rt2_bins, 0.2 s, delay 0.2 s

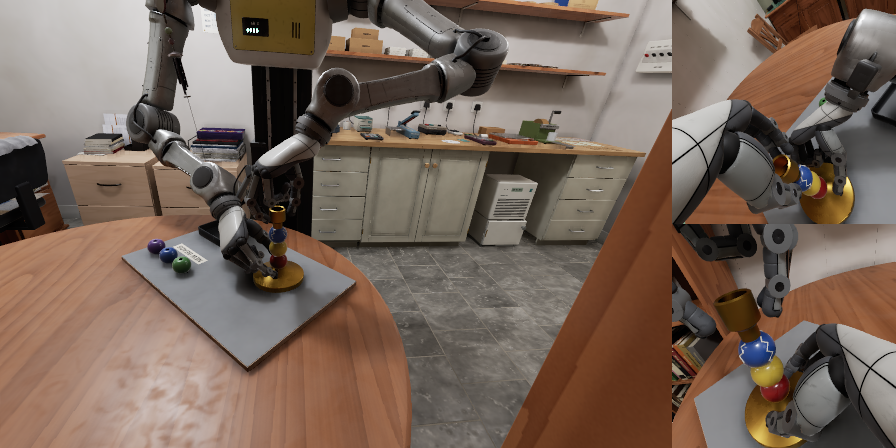R 539 46 43, 8 74 -66, 99 -14 -3, 27, tips 14 21 134, 17 80 135, 7 47 74, -11 44 66. L 536 53 160, 0 2 -100, -49 87 1, 36, tips 14 -25 134, 25 -77 136, 7 -77 135, -11 -44 71. Base. Camera 1071 120 392, -90 8 -43, 5 100 6

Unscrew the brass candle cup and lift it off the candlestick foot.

0 128 128 128 128 128 128 226 128 128 128 128 129 128 128 128 128 128 128 128 130 129 128 129 127 75 166 128 128 128 128 128 128 128 128 128 128 128 128 128 128 128
